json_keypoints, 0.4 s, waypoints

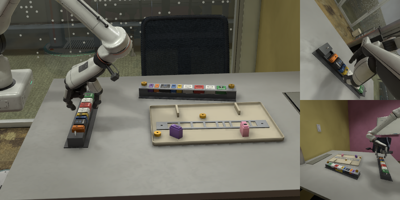R 433 -221 96, 0 33 -95, -100 -2 0, 36, tips 21 27 176, 21 106 178, 9 62 105, -14 57 94, -31 56 85. Base. Camera 558 -1625 741, 8 91 -41, 100 -9 -2
{"arm": {"points": [432.9, -259.9, 209.2, 460.5, -220.4, 95.9, 404.8, -221.2, 95.7], "thumb": [20.8, 27.0, 176.3], "index": [21.1, 106.3, 177.8], "middle": [9.1, 61.7, 105.1], "ring": [-13.7, 56.9, 93.7], "little": [-30.5, 55.6, 84.6]}, "base": [0.0, 0.0, 0.000]}

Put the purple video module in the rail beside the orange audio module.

{"arm": {"points": [520.5, -273.1, 223.1, 530.8, -232.2, 107.4, 481.0, -257.3, 107.5], "thumb": [21.0, 26.5, 176.3], "middle": [8.8, 61.7, 105.0], "ring": [-13.8, 56.6, 93.2], "little": [-30.2, 55.4, 83.9]}}
